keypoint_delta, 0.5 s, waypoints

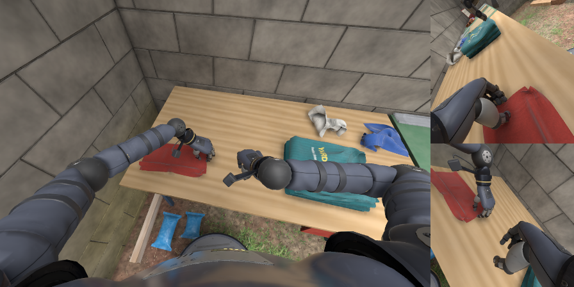R 97 545 260, 0 100 0, -23 0 97, 16, tips 15 25 124, 15 69 125, 7 43 74, -10 40 66, -22 39 59. L -55 681 389, -4 100 1, -100 -4 9, 21, tips 15 -28 124, 21 -64 126, 4 -65 125, -13 -63 122, -28 -68 110. Base. Head -5 55. Camera 1497, 0 82 57, 100 0 0

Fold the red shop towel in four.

R500500500500500496498500505t500500500i500500500m500500500r500500499l500500500 L491502501518500499481499502t500492500i500513500m500511500r500511500l500511500 B500500500 E501500
